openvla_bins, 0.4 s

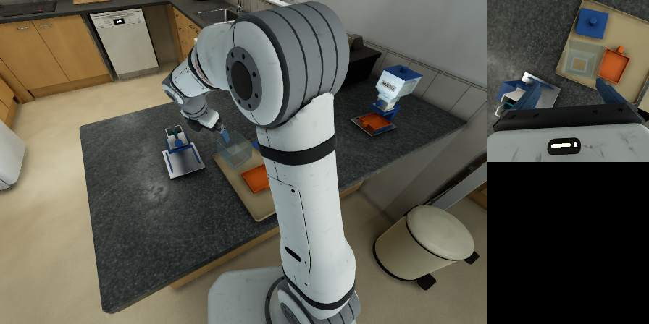R -106 -100 719, 20 39 90, 83 41 -37, 110. Camera 1568, 0 -67 -74

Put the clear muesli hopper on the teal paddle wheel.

162 138 149 131 162 161 255
